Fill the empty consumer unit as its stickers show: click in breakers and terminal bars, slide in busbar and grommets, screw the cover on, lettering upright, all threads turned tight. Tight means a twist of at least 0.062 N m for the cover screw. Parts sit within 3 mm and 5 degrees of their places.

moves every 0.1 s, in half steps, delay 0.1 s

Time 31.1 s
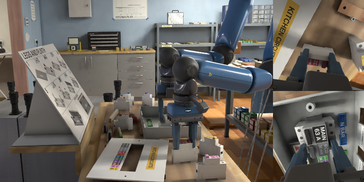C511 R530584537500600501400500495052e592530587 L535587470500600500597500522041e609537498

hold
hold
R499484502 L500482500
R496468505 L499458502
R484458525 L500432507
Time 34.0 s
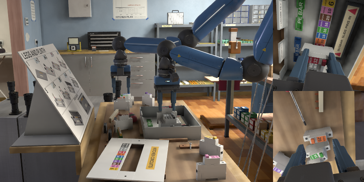C511 R480576620500600500400500499059e559513616 L528578545500600500600500505041e601535517

L505516494
L508520496
L507518498500500503500
L504510501
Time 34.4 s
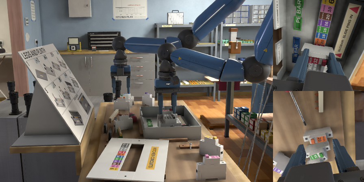C511 R480576620500600500400500499059e559513616 L529582545500600500600500505041e603535516

L503506500500500500500
hold
hold
hold
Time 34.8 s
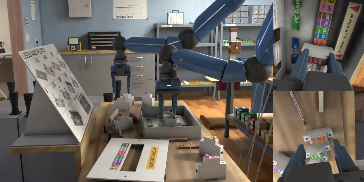C511 R480576620500600500400500499059e559513616 L529583545499600500600501505041e603535516

hold
L502506501
L502512501
L502516501
L503520500
L503524500
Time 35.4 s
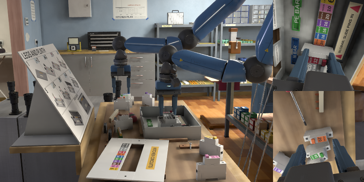C511 R480576620500600500400500499059e559513616 L529583545499600499600501504041e603535516

L503530500
L500532500
L500532500
L500536500
